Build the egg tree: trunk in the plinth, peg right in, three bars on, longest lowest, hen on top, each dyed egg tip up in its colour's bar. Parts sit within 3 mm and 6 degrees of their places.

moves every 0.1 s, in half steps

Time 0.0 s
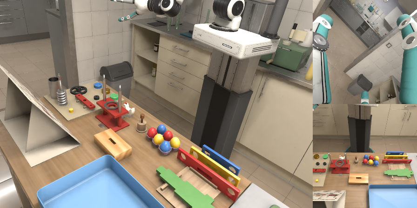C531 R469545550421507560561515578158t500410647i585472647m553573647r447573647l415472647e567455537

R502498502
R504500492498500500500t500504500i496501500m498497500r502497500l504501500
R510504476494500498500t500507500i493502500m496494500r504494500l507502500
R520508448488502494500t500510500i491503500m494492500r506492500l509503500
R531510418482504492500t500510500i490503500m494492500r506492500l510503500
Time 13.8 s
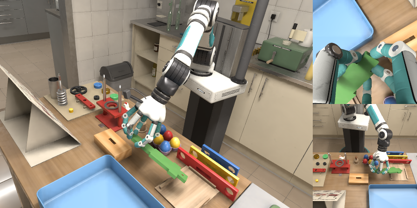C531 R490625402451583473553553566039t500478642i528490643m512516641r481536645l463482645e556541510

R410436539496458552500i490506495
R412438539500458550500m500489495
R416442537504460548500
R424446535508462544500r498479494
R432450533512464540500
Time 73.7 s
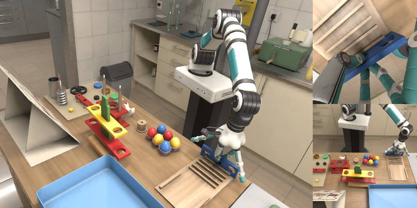C531 R574651410493599508574500567012t500487648i612464630m508512648r492512648l387463629e578548499

Rt500508495i499500501m496494495r504493495l502501502
Rt500513491i496501504m493490492r507489492l505502504
Rt500515490i493502506m493489492r507489491l507502506
R500492502t500515491i493503506m494489493r507489492l506502505
R500484502i494502505l506502505
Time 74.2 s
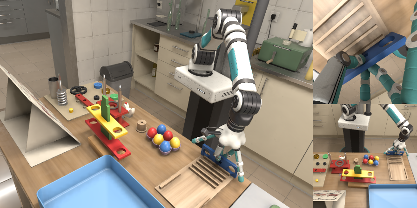C531 R574651410493599508574500567009t500488646i606465635m507511646r493511646l393465635e577548499

R498472504i494502504r506489493l506502505
R496462504498500502500i495501503l506502504
R480450506494502508500l505502504
R460442508490506516500i495502503m495489494l503501502
R434438513484508524500i494502504r505488493l503501502
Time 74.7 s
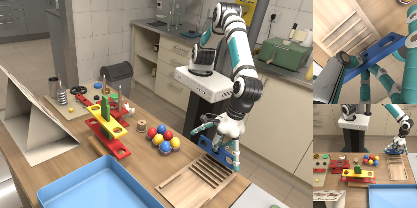C531 R569641410487599504575507565009t500488646i599468640m507510646r493511646l400468640e577543504

R414436517478508532500i494502504l501500500
R400434519474508536500
R396436519474506538500
R394438519474506538500
R394440517472504538500
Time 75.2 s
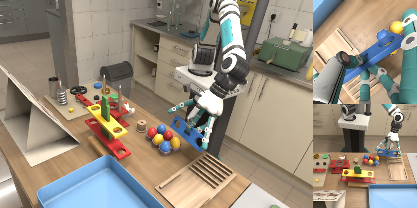C531 R542624414456589485571544555009t500488646i593470644m507510646r493510646l406469644e574531519

R392440517472502538500
R392440519474500538500
R392440519474498536500
R390442519474496536500
R390444519476494534500i501500499m496488493r505488493
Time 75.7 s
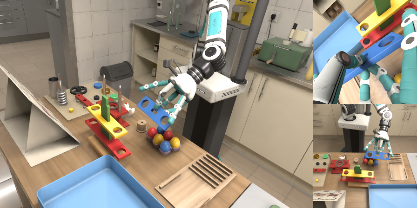C531 R509606418429561464548579539009t500488646i593470644m507510646r493510646l406469644e571525531

R390446519478494532500
R392450519480494530500
R396454517480494528500t500515491i498501501m496489494
R400466517482494522500
R406480515482496516500
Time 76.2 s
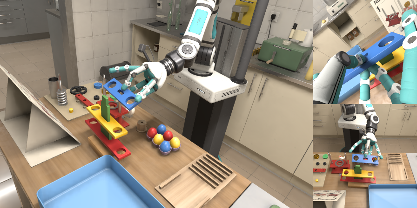C531 R481595422420536452526593526009t500488646i592470644m507510646r493510646l406469644e565524536

R420498515484498508500
R438512513488498502500i498500500m497488494r504488494
R462512508492498500500
R482510506
R496504504498500500500i499500501r503488493
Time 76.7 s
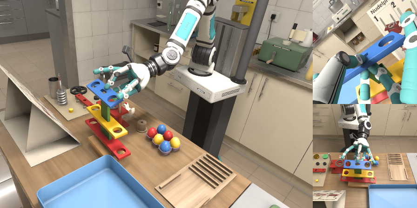C531 R469597424420531448524595520009t500487646i590471644m507510646r493510646l406469644e560525534

R500500504
hold
hold
R500502504498500502500
R500506502496500504500
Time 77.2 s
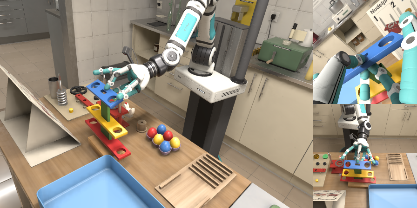C531 R469598424420530448523595519009t500487646i589471646m507510646r493510646l406469644e560526533

R500510502496500504500
R500510502496500502500
R502506506
R504504508
R504502508498500504500
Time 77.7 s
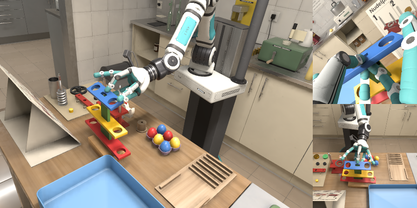C531 R469600424420527447522596516009t500487646i589471646m507510646r493510646l406469644e559526532

R504504508494500508500
R504506506490500512500
R502508504486500516500
R500510504484500518500
R500510502484500518500m498488494r502488494
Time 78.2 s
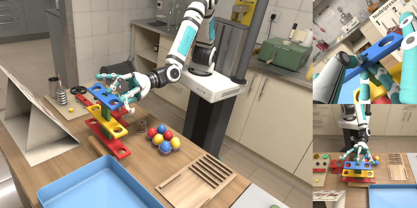C531 R469602425417513445511599507009t500487646i589471646m507510646r493510646l406469644e557528528

R502510502484500518500
R502512504486500516500
R502514504490500512500
R500512502494500506500
R500512502
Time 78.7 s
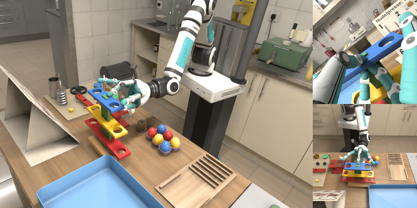C531 R470606424417497445499600497009t500487646i589471646m507510646r493510646l406469644e554533521

R500512504498502502500
R500510504
R500506502
hold
hold
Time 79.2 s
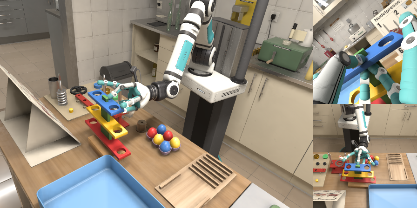C531 R470608424416496445498600496009t500487646i589471646m507510646r493510646l406469644e553535519

hold
Rt500508495m499494497r501493497l497499498
Rt500501500m500499500r500499500l499500500
Rt500499500m500501500r500501500
Rm501501500r499501500
Rt500500499
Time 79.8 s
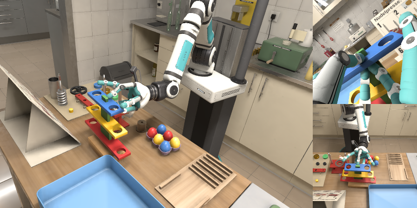C531 R470608424416496445498600496012t500485647i589471646m508511646r493511647l406470644e553535519

Rt500499499i502500499m501501499r498501499
Rt500495500i507498496m504504500r496504500l495498497
Rt500493500i513496492m505506500r494507500l490497493
Rt500495500i516495490m504505501r496506501l488496491
Rt500498500i513496491r498503501l493498494
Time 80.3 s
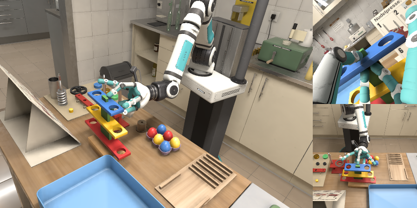C531 R470608424416496445498600496025t500479647i600467639m512516646r488517646l398467638e553535519

R504498504i511496492l493497494
R506498506i508497493l492497493
R514498512
R524498518500500498500
R538500528502502494500i503499497
